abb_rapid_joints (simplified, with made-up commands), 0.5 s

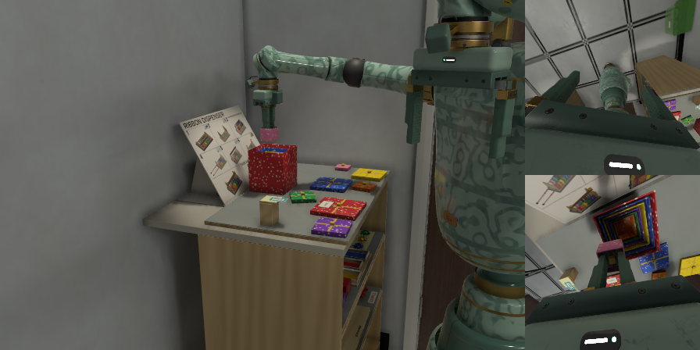R joints 107 66 -90 70 133 -123 85, 509 -523 237, 0 0 -100, -63 -78 0, 20. L joints 143 72 -104 110 -126 146 -168, 379 379 368, 1 0 -100, 50 -86 0, 110. Torso joints 316. Base. Camera 700 948 502, -11 -95 -28, -99 12 -3
T_ROB_R: MoveAbsJ [107.3,65.7,-90.4,69.8,133.2,-122.5,85.3], v10, fine, tool0;
T_ROB_R: g_MoveTo 20.0;
T_ROB_L: MoveAbsJ [143.1,72.1,-104.3,110.1,-125.7,146.3,-167.8], v10, fine, tool0;
T_ROB_L: g_MoveTo 110.0;
Set_torso [315.8];
Set_base [0.0,0.0,0.0];

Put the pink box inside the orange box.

T_ROB_R: MoveAbsJ [103.4,70.1,-88.0,68.6,129.7,-119.5,71.3], v100, fine, tool0;
T_ROB_R: g_MoveTo 23.7;
